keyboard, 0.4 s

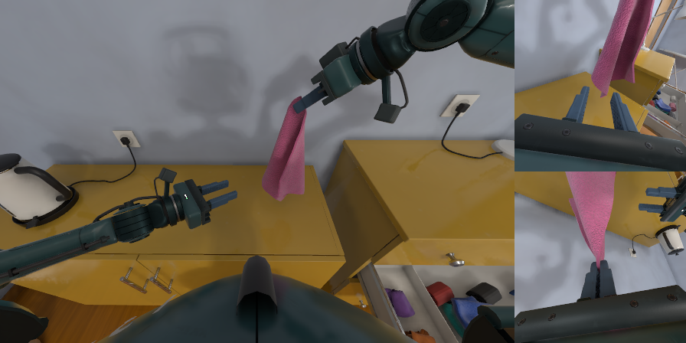R 93 145 357, -53 70 48, -67 1 -74, 3. L -77 346 299, 80 19 57, 58 0 -81, 36. Base. Head 0 43. Camera 798, 0 68 73, 100 0 0

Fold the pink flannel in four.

R> x3 L> d52 r5 s16 k6 q8 j7
